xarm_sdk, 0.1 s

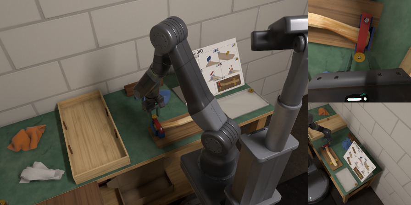R 447 145 91, 0 0 -100, -29 96 0, 40. Base. Camera -489 429 1050, 72 -22 -66, -36 -93 -7
arm.set_servo_cartesian([447.3, 145.4, 91.2, -179.9, 0.0, -162.9])
arm.set_gripper_position(309)
base.move(0.0, 0.0, 0.0)

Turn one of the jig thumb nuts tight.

arm.set_servo_cartesian([447.3, 145.6, 90.8, -180.1, 0.4, -162.9])
arm.set_gripper_position(0)
base.move(0.1, 0.1, 0.0)
